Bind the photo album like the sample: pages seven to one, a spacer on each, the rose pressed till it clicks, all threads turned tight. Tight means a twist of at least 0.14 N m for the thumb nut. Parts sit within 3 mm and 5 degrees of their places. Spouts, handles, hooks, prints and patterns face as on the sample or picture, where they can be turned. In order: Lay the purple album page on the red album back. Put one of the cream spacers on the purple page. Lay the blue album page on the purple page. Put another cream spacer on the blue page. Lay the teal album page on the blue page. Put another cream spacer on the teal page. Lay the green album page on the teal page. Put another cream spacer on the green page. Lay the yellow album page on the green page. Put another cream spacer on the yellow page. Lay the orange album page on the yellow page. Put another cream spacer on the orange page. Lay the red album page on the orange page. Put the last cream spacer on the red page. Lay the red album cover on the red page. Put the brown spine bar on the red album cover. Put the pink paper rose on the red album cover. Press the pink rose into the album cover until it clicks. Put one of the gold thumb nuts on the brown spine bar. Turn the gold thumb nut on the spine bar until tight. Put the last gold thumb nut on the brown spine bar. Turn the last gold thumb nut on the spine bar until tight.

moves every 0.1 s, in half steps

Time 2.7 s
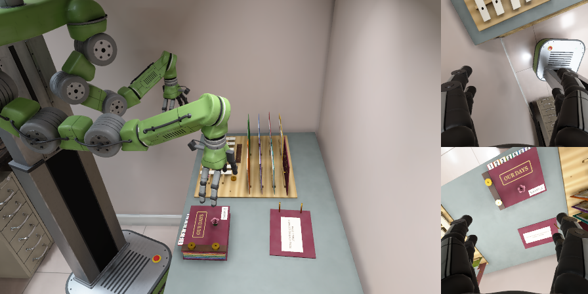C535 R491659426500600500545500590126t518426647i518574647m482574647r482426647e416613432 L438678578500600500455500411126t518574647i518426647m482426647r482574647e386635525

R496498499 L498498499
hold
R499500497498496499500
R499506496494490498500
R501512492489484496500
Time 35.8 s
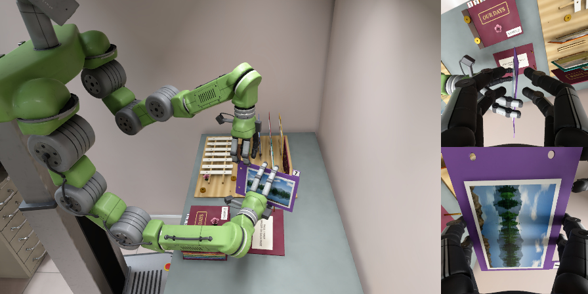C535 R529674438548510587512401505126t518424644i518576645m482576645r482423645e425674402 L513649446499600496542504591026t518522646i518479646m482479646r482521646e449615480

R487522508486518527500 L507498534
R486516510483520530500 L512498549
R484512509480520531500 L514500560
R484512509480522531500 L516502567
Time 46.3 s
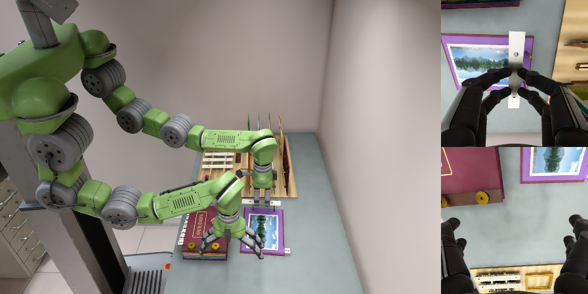C535 R498701399500600500599500486126t518412637i518588638m482588638r482412637e423658407 L527705454500600500514500599007t518511645i518488645m482488645r482513646e455644483

hold
hold
L502500507
L505502515
L508504520
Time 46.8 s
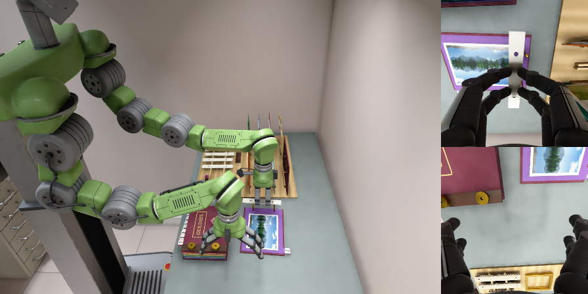C535 R498701399500600500599500486126t518412637i518588638m482588638r482412637e423657407 L528706456500600500514500599007t518511645i518488645m482488645r482513646e455644483

L507506522500498500500
L507508522
L508508520
L504506512501500498500
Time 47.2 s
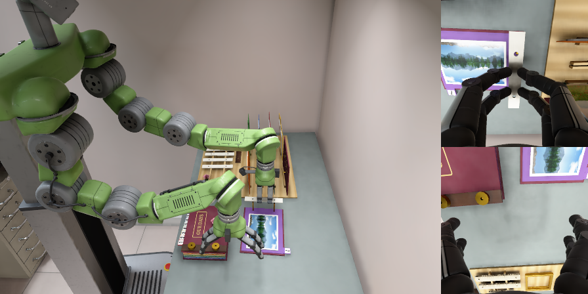C535 R498701399500600500599500486126t518412637i518588638m482588638r482412637e423657407 L530708460500600500513500599007t518511645i518488645m482488645r482513646e457644485

L500504506
L497506503
L497506501
L497506501
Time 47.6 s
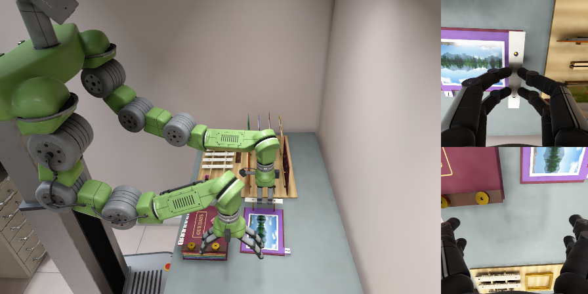C535 R498701399500600500599500486126t518412637i518588638m482588638r482412637e423657407 L530710460500600500513500599007t518511645i518488645m482488645r482513646e457644485

L497508501
L497516501
L497522501
L497514501
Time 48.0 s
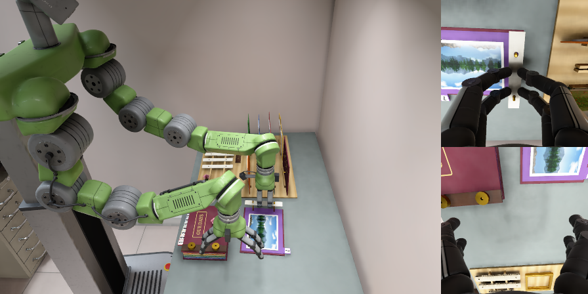C535 R498701399500600500599500486126t518412637i518588638m482588638r482412637e423657407 L530714460500600500513500599007t518511645i518488645m482488645r482513646e457645485

hold
L497498501
hold
hold
L497506501
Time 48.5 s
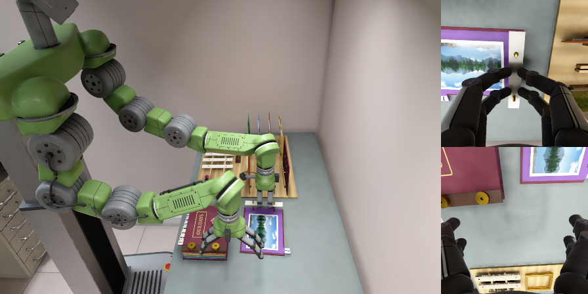C535 R498701399500600500599500486126t518412637i518588638m482588638r482412637e423657407 L530714460501600500513500599007t518511645i518488645m482488645r482513646e457646485

L497514501
L497524503
L499530504
L497528501
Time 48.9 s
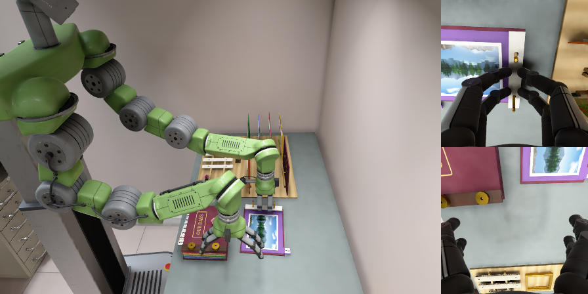C535 R498701399500600500599500486126t518412637i518588638m482588638r482412637e423658407 L530720460500600500513500599006t518511645i518488645m482488645r482513646e457647485

L497518501
L497508501
hold
L497498501
hold
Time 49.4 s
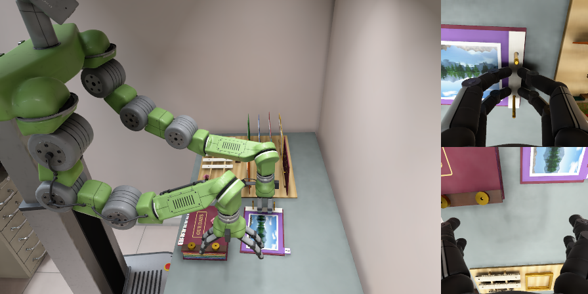C535 R498701399500600500599500486126t518412637i518588638m482588638r482412637e423657407 L530722460500600500513500599006t518511645i518488645m482488645r482513646e458647485

hold
Lt500501500i500503499m500503499r500496499
Lt500506501i500496500m500496500r500503500
Lt500510501i500491501m500491501r500508501
Lt500509501i500490501m500490501r500509501
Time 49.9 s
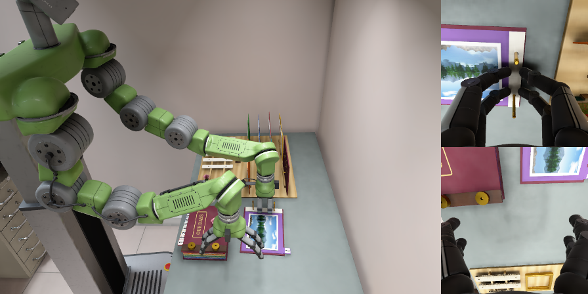C535 R498701399500600500599500486126t518412637i518588638m482588638r482412637e423657407 L530722460500600500513500599014t518516646i518486645m482485646r482515646e458647485

Lm500493501r500507501
Lr500503500
hold
hold
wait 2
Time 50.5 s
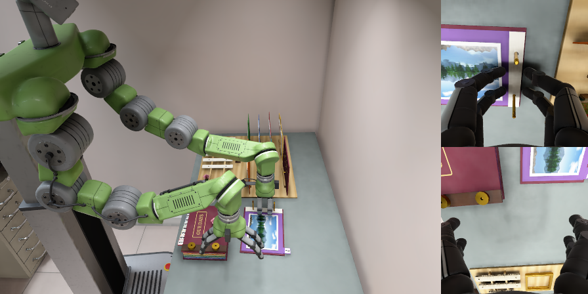C535 R498701399500600500599500486126t518412637i518588638m482588638r482412637e423657407 L530722460500600500513500599027t518521646i518478646m482479646r482522646e458647485

L497490501
L497480501
R502498511e510506501 L497466503
R510498525 L496454505500502500500
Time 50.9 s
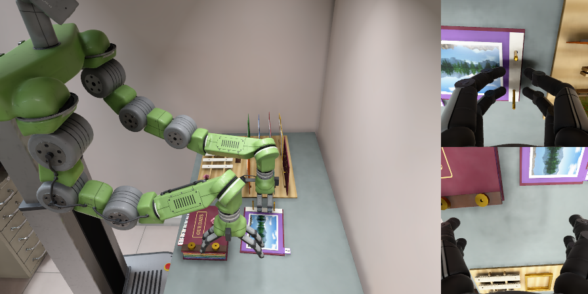C535 R498701401500600500599500486126t518412637i518588638m482588638r482412637e423658407 L530716460501600500513500599027t518521646i518478646m482479646r482522646e457647485

R519500541 L498438512500508500500
R528500557 L496428524500516500500
R535498574 L493420538499526502500
R542496585 L494416547499534502500
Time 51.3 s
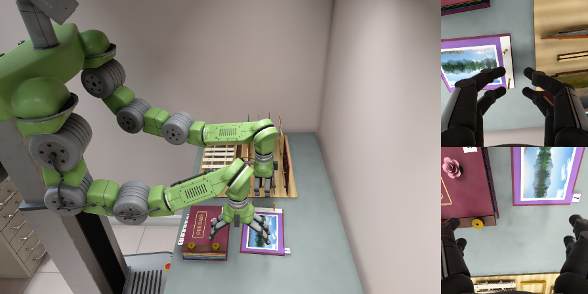C535 R506701414500600499599500486126t518412637i518588638m482588638r482412637e429657410 L530700466501600499528500596027t518521646i518478646m482479646r482522646e455644488

R544498590 L495414556502540501500
R544498590 L493414561502544501500
R546498591 L491422567501546503500
R547498589e558488540 L491432573501548503500e495446532
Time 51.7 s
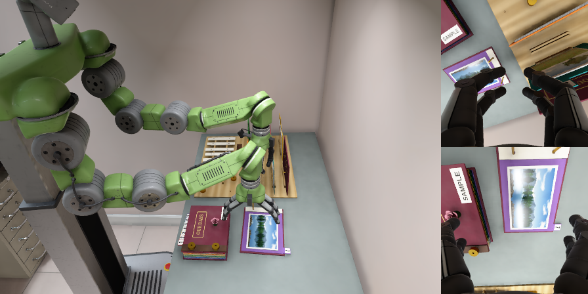C535 R516702434499600499599501486126t518412637i518588638m482588638r482412637e440652417 L528683479501600500558500582027t518521646i518478646m482478646r482522646e454637494

R545498588e532500522 L491450584501548503500e493450538
R544496586 L490468592502546501500e491466542
R538498577 L488484600502546501500
R533496563 L488492604502546501500
